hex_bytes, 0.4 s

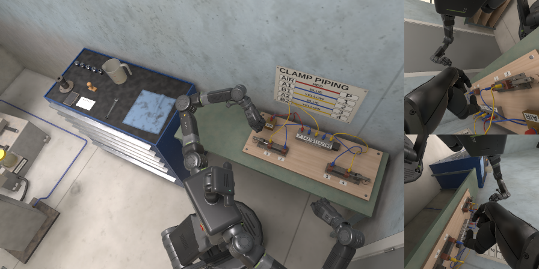R 324 1380 325, 31 74 60, -88 -2 48, 12, tips 18 28 106, 18 66 108, 6 44 74, -10 40 66, -21 39 60. L 92 1378 760, 65 76 -2, 6 -2 100, 11, tips 17 -28 106, 18 -66 108, 6 -44 74, -10 -40 66, -21 -39 60. Base. Camera 1594, -15 87 46, 99 16 0

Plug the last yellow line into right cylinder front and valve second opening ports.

8CF8437388408BF7BCE0E8008008008008008008008008008008008008008008008B883C7678A686587BE22800800800800800800800800800800800800800800800800800800
